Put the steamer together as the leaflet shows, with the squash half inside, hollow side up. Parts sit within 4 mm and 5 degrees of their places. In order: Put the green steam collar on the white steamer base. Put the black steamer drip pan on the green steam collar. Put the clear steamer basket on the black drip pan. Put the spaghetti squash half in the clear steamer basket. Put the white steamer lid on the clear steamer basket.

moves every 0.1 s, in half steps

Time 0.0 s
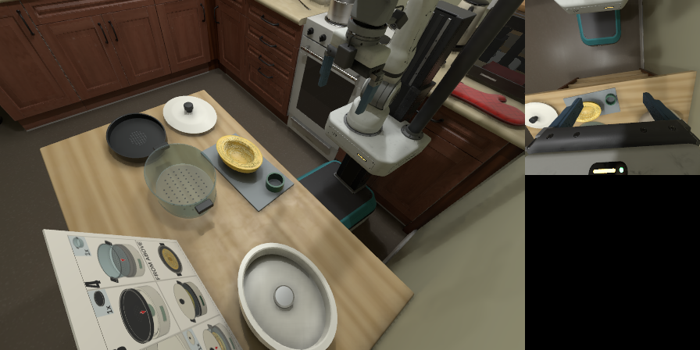C552 R549583374500600500558500418110e610525445

hold
B504500500
B513500500
B524500500
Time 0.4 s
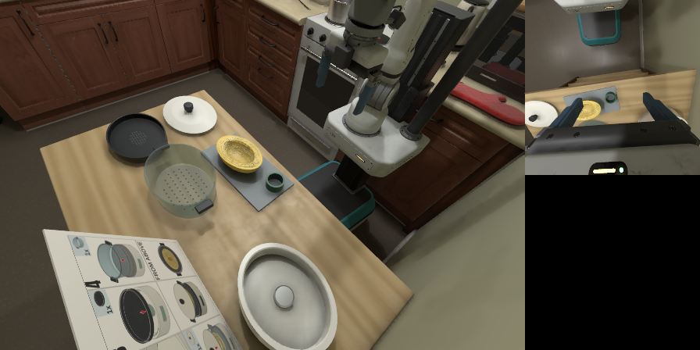C552 R546583372500600499558500418110e608525443

B533500500
B538500499
B538500499
B534500499
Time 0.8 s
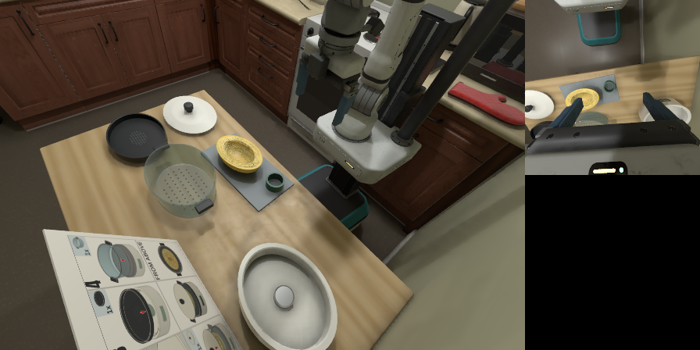C552 R533583362500600500558500418110e596525435

B526500499
B514500499
hold
hold
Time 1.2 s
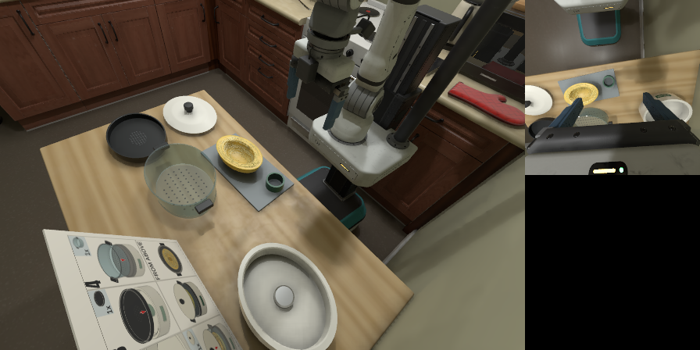C552 R529583360500600500558500418110e590525431

hold
hold
hold
R496518501500508500472 B500500500
